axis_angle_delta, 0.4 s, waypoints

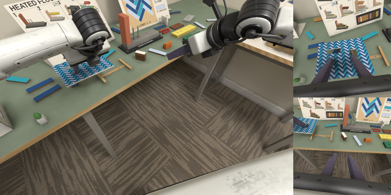R 539 -240 167, 68 25 -69, 34 -94 0, 40. L 623 103 120, 56 33 -76, 46 -89 -5, 66. Base. Camera 144 -20 451, 61 -17 -78, -26 -96 0

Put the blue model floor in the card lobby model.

right position: 0.0 0.0 0.0; rotation: -0.79 0.07 -0.61 0.1
left position: -4.6 8.6 1.2; rotation: 0.62 0.60 0.50 3.2; gripper: 5.6
base: 0.0 0.0 0.0
